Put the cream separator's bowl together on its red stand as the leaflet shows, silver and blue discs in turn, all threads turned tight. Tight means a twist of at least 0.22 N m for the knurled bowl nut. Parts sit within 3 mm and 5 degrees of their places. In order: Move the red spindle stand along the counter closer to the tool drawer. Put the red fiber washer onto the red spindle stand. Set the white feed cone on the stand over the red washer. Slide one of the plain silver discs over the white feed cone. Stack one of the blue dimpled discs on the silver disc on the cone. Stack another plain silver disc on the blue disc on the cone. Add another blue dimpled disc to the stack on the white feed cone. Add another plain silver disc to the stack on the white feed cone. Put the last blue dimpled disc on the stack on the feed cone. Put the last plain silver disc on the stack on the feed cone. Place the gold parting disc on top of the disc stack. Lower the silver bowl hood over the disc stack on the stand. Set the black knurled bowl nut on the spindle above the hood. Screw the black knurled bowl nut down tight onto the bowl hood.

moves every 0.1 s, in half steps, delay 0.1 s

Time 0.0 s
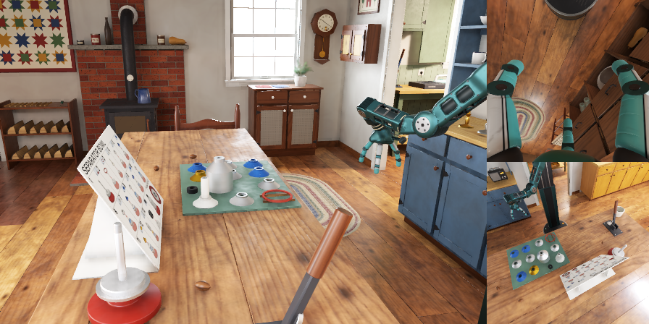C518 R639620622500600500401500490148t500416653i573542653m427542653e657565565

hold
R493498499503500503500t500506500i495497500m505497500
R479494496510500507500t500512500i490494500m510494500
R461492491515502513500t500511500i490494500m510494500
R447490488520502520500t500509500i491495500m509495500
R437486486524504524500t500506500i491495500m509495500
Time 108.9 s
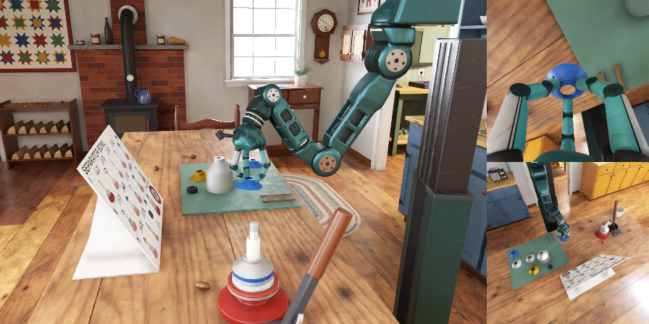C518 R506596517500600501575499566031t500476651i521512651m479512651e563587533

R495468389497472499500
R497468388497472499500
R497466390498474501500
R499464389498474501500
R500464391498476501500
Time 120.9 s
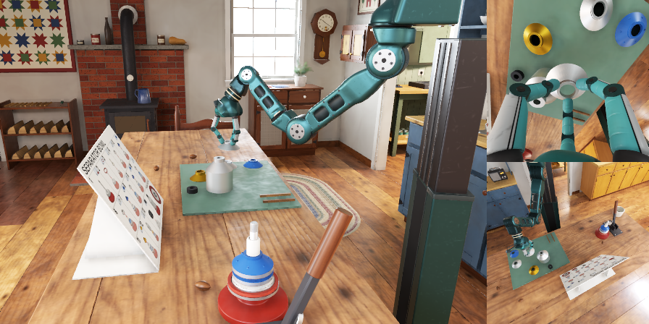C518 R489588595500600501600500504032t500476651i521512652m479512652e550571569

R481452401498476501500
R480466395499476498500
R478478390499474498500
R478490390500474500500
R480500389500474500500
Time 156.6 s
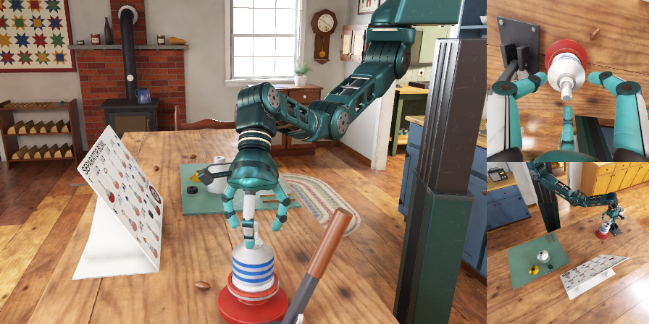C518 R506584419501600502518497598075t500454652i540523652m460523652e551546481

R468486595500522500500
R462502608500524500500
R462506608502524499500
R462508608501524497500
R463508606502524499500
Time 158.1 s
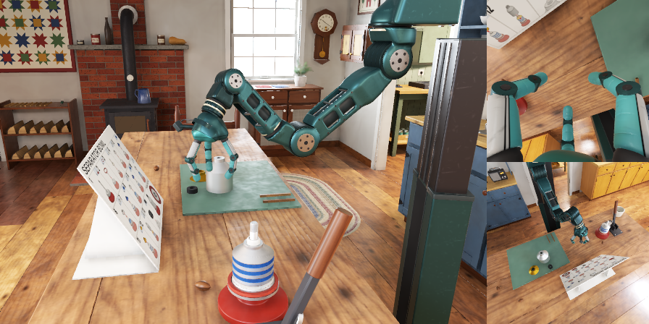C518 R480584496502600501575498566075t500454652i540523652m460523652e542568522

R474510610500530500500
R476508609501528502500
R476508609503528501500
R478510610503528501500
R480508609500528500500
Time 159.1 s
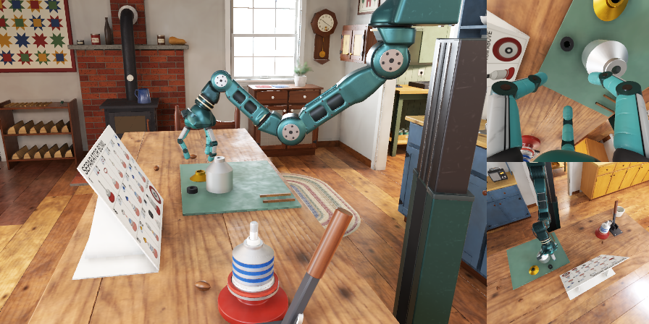C518 R468589553501600499598499520075t500454652i540523652m460523652e540566550

R484520608503524501500
R484526608501524502500
R485536605501524502500
R486548598501524502500
R488560582501520502500
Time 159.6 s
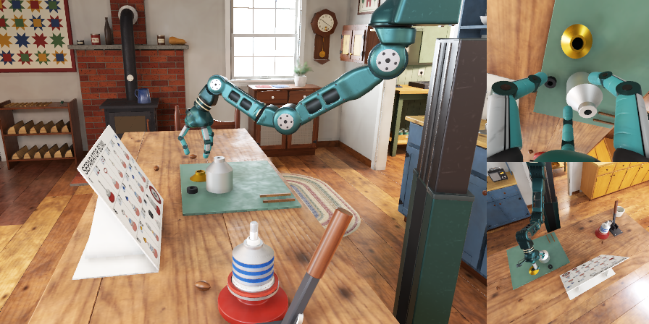C518 R463596585501600499600499495075t500454652i540523652m460523652e539561563

R490568561501516502500
R494564536503512501500
R496552517
R497530503501502502500
hold
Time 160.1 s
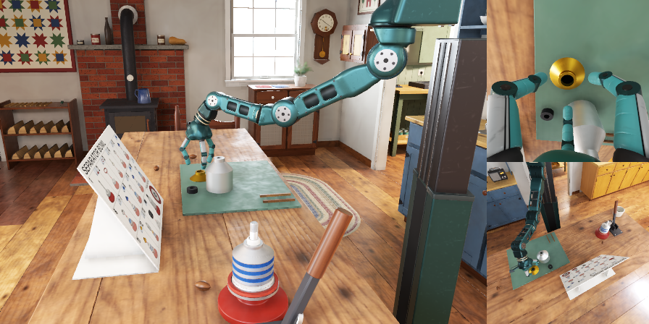C518 R461611599501600500598499482075t500454652i540523652m460523652e538557569

hold
hold
hold
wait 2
R499520498t500505500i495497500m505497500
R499536498503500501500t500511500i490494500m510495500
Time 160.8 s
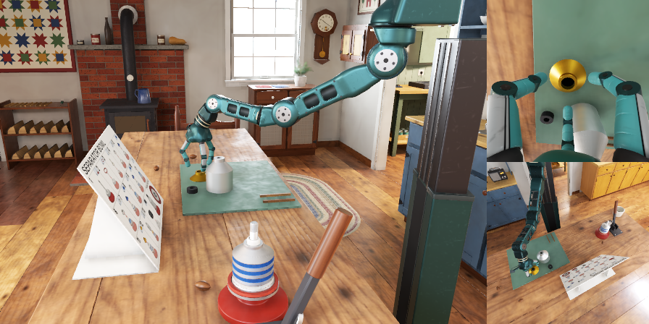C518 R461613599500600500598500482075t500454652i540523652m460523652e539557569

R502536499t500512500i490494500m510494500
R500524500t500512500i489494500m510494500
R500512500t500512500i489494500m510494500
R500504500t500511500i490494500m510494500
Rt500504499i495497499m505497499
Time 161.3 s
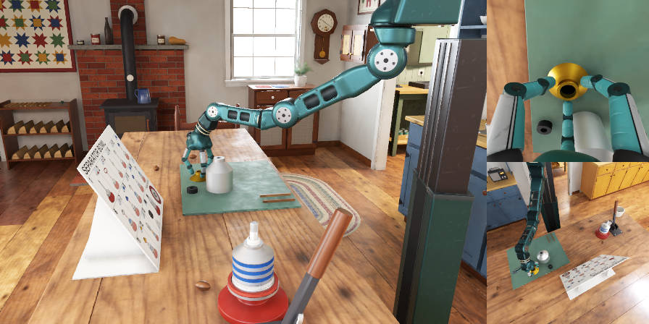C518 R461620599500600501598500482044t500470653i526515653m473516652e539558569

Rt500501500i498499500m501499500
Rt500504499i495497498m504498498
Rt500508498i491495497m508495497
R500496500t500508497i490494496m510494496
R500478500t500508497i489494495m510494496
R501456497500498500500t500509497i488493495m511494496
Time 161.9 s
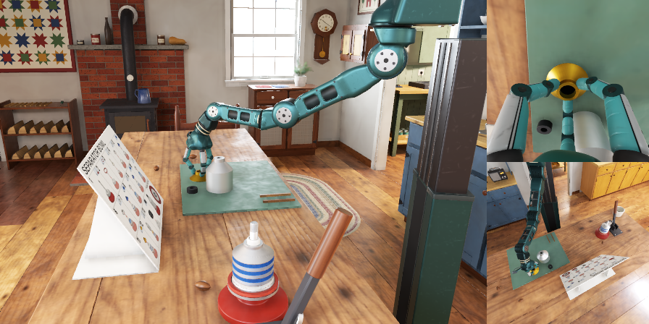C518 R461619599500600501598500482032t500476652i521512653m479512652e539558569

R500428491500496500500t500510496i487492494m511493495
R503410481499494498500m512493495
R503398468500490500500t500511495i486491493m513492494
R507396456500486500500
R510404439499484498500
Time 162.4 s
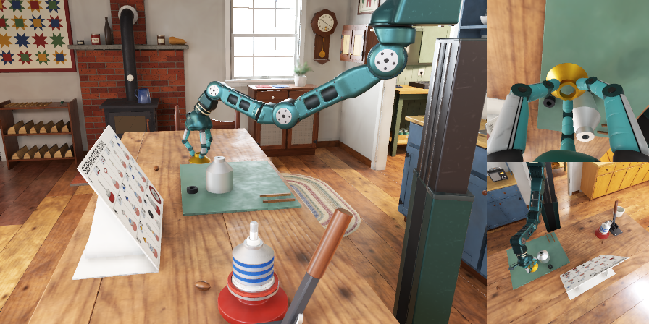C518 R462598594499600501599501487031t500477652i521512652m479512652e539558567

R511412425499482498500
R512426412499478498500
R514436402499476498500
R515448395499476498500
R515460391499476498500
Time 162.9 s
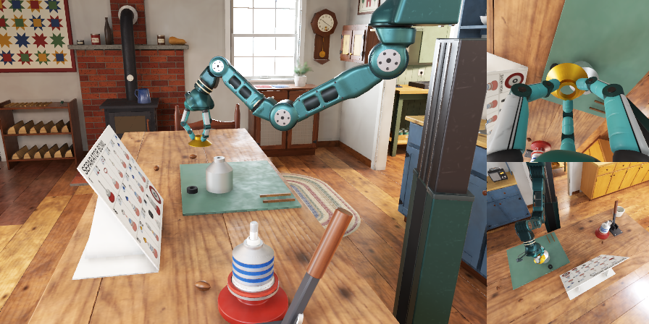C518 R465578573499600501600501506031t500477652i521512652m479512652e536558560

R516470388499474498500
R517478385499472498500
R517482385499472498500
R517484385499472498500
R518486387499470498500
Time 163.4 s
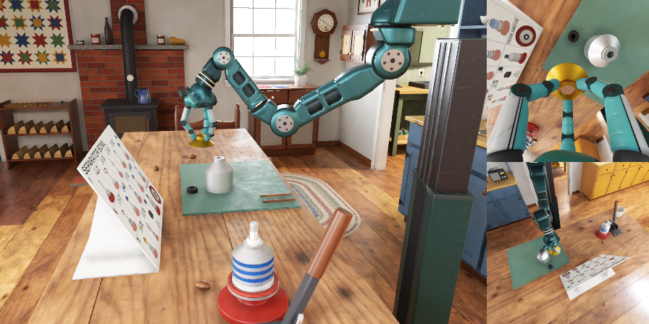C518 R469571546500600501596500527031t500477652i521512652m479512652e534559546

R522488386499470498500
R523490387497470499500
R524492387498472501500
R525492388500472500500
R527494388499470498500
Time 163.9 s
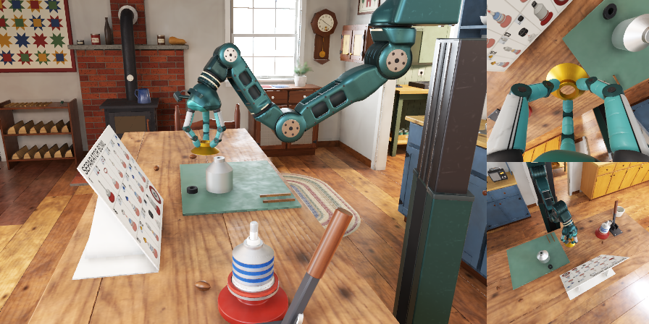C518 R475568513499600501584500554031t500477652i521512652m479512652e534560530

R529494387499470498500
R530496389498470501500
R532498388498470501500
R532500390500472500500
R534500389500472500500i486490493m513492494
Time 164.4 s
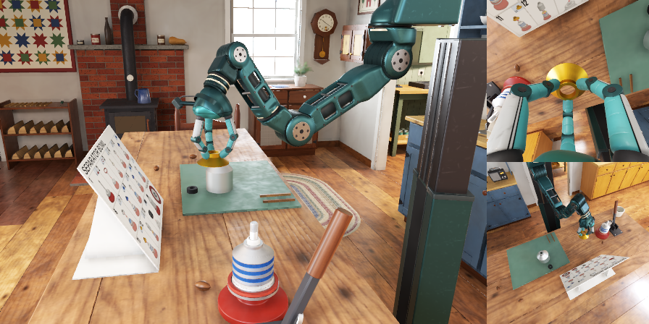C518 R482567487500600501568500573031t500477652i521512652m479512652e537558514

R534502389500472500500
R535504391497472499500
R538504392497472499500
R538504392498474501500
R538506392500476500500
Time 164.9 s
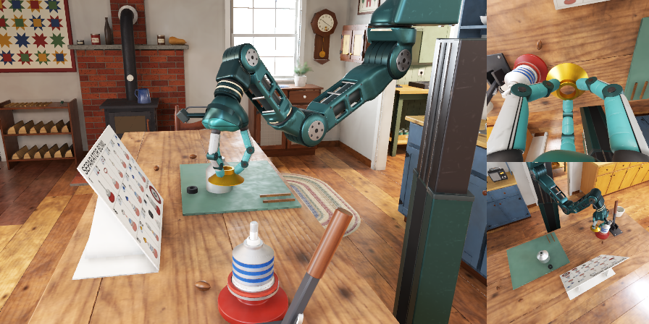C518 R492568457500600501547499588031t500477652i521512652m479512652e542554499

R539508391500476500500
R538508392498476501500
R536510397498476501500i486490493m513491494
R533514407498478501500i486490493m513491494
R527516427498482501500i486490493m513491494
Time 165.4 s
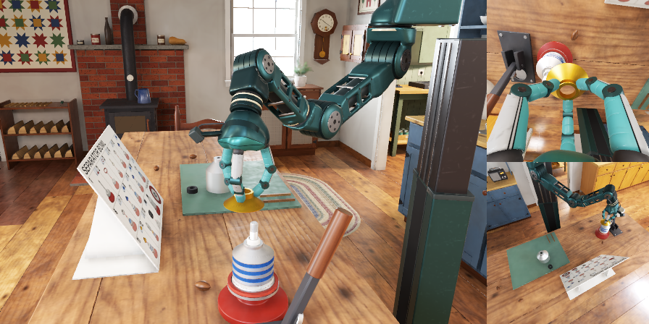C518 R501570429500600501527499596031t500476652i521512652m479512652e548546484

R519518448498486501500i486490493m513491494
R508512474i486490493m513491494
R501504493i486490493m513491494
Ri486490493m513491494
Ri486490493m513491494
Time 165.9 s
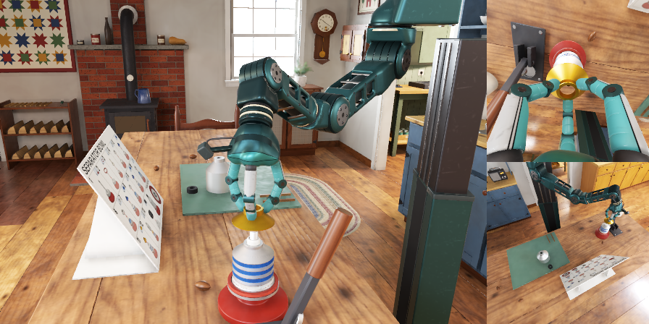C518 R506574417500600501517499599031t500476652i521512652m479512652e550541479

R501500502i486490493m513491494
R501510502502498499500i486490493m513491494
R502522504505498498500i486490493m513491494
R499540503i486490493m513491494
R501554502i486490493m513491494
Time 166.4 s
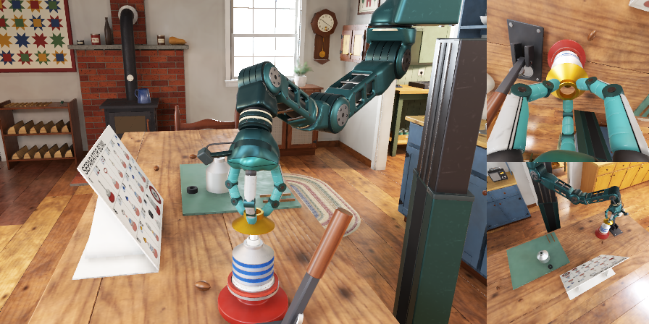C518 R506577417501600503516497599031t500476652i521512652m479512652e550541479

R501552502i486490493m513491494
R500538500i486490492m513491493
R500528500i486490492m513491493
R503524501i486490493m513491494
R500514500t500512495i486490493m513491493
